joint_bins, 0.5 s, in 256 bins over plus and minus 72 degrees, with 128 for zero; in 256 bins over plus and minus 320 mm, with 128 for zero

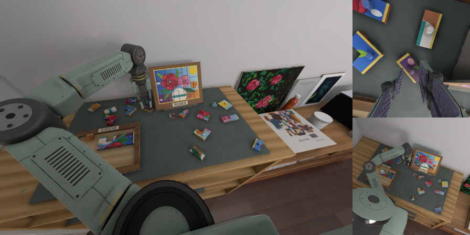R joints -55 108 85 95 72 93 -55, 742 45 54, 0 0 -100, 23 -97 0, 28. Torso joints 606. Base. Camera 234 -16 465, 67 -14 -73, -20 -98 0

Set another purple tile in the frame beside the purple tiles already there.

128 126 130 129 130 126 128 0 128 128 128 128
